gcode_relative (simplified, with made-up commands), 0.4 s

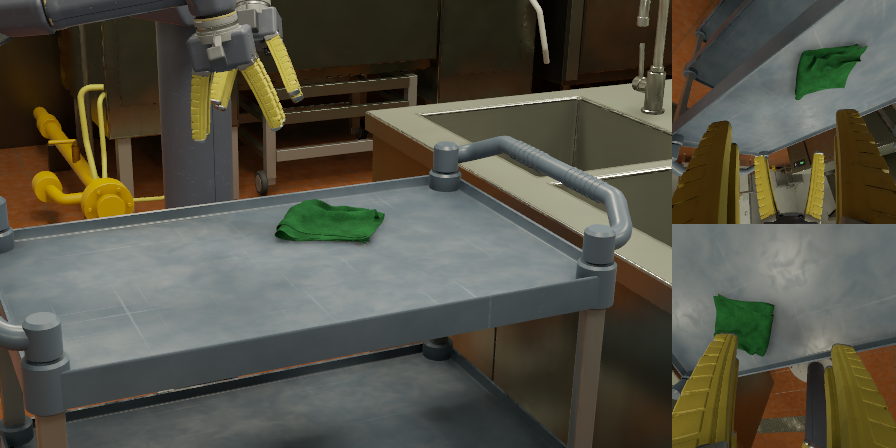R 522 -431 1004, 16 10 -98, -82 -54 -19, 94. L 444 -304 1011, 39 -40 -83, 84 53 15, 102. Camera 1636 -1638 1466, -57 74 -35, 79 61 1

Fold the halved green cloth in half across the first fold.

T1 G91 G1 X0.5 Y0.4 Z0.5 A0.0 B0.0 C0.0 S109.8
T2 G91 G1 X-0.3 Y0.3 Z0.3 A0.0 B0.0 C0.0 S110.0
